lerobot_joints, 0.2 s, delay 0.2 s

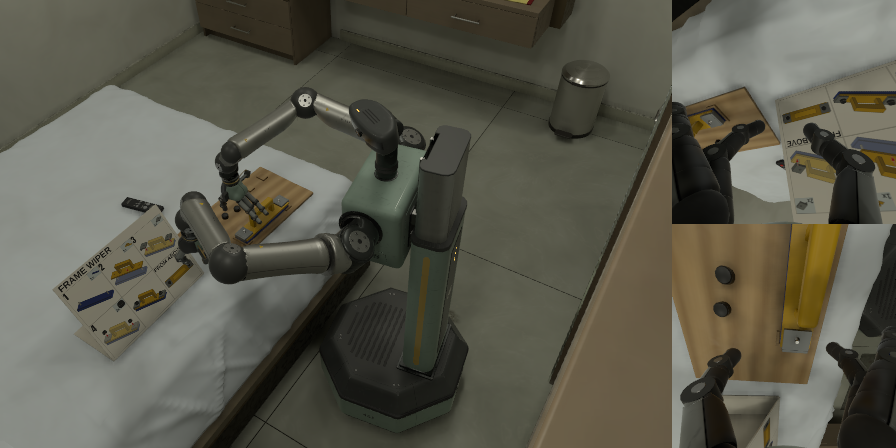R joints 113 -2 -130 69 -60 36 -15, 611 -18 121, -3 -1 -100, -100 5 3, 100, tips 0 -61 146, 23 103 129, 0 57 147, -23 103 129. L joints 125 50 -123 102 -64 16 16, 588 275 197, 22 -17 -96, 60 80 -1, 44, tips 0 32 145, 23 -102 129, 0 -30 146, -23 -102 129. Torso joints 451. Base. Camera -367 1257 1648, 30 -63 -72, -92 -39 -3
{"right_j1.pos": 113.0, "right_j2.pos": -1.9, "right_j3.pos": -129.8, "right_j4.pos": 69.5, "right_j5.pos": -59.7, "right_j6.pos": 36.2, "right_j7.pos": -14.7, "right_grip.pos": 80, "right_thumb_x.pos": 0.0, "right_thumb_y.pos": -60.8, "right_thumb_z.pos": 145.5, "right_index_x.pos": 23.0, "right_index_y.pos": 102.5, "right_index_z.pos": 129.1, "right_middle_x.pos": 0.0, "right_middle_y.pos": 57.3, "right_middle_z.pos": 147.1, "right_ring_x.pos": -23.0, "right_ring_y.pos": 102.6, "right_ring_z.pos": 129.2, "left_j1.pos": 124.6, "left_j2.pos": 50.1, "left_j3.pos": -122.9, "left_j4.pos": 102.3, "left_j5.pos": -64.0, "left_j6.pos": 16.2, "left_j7.pos": 15.9, "left_grip.pos": 35, "left_thumb_x.pos": 0.0, "left_thumb_y.pos": 32.0, "left_thumb_z.pos": 144.9, "left_index_x.pos": 23.0, "left_index_y.pos": -102.5, "left_index_z.pos": 129.2, "left_middle_x.pos": 0.0, "left_middle_y.pos": -29.8, "left_middle_z.pos": 146.3, "left_ring_x.pos": -23.0, "left_ring_y.pos": -102.4, "left_ring_z.pos": 129.3, "t1.pos": 451.5, "forward.pos": 0.0, "left.pos": 0.0, "turn_left.pos": 0.0}

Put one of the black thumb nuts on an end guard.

{"right_j1.pos": 110.9, "right_j2.pos": -0.5, "right_j3.pos": -129.2, "right_j4.pos": 65.0, "right_j5.pos": -63.0, "right_j6.pos": 35.5, "right_j7.pos": -31.5, "right_grip.pos": 59, "right_thumb_x.pos": 0.0, "right_thumb_y.pos": -50.1, "right_thumb_z.pos": 145.0, "right_index_x.pos": 23.0, "right_index_y.pos": 102.2, "right_index_z.pos": 129.9, "right_middle_x.pos": 0.0, "right_middle_y.pos": 39.8, "right_middle_z.pos": 146.4, "right_ring_x.pos": -23.0, "right_ring_y.pos": 101.7, "right_ring_z.pos": 129.5, "left_j1.pos": 124.6, "left_j2.pos": 50.1, "left_j3.pos": -122.9, "left_j4.pos": 102.3, "left_j5.pos": -63.9, "left_j6.pos": 16.1, "left_j7.pos": 15.9, "left_grip.pos": 35, "left_thumb_x.pos": 0.0, "left_thumb_y.pos": 31.7, "left_thumb_z.pos": 144.9, "left_index_x.pos": 23.0, "left_index_y.pos": -102.4, "left_index_z.pos": 129.3, "left_middle_x.pos": 0.0, "left_middle_y.pos": -30.4, "left_middle_z.pos": 146.3, "left_ring_x.pos": -23.0, "left_ring_y.pos": -102.3, "left_ring_z.pos": 129.4, "t1.pos": 452.3, "forward.pos": 0.0, "left.pos": 0.0, "turn_left.pos": 0.0}
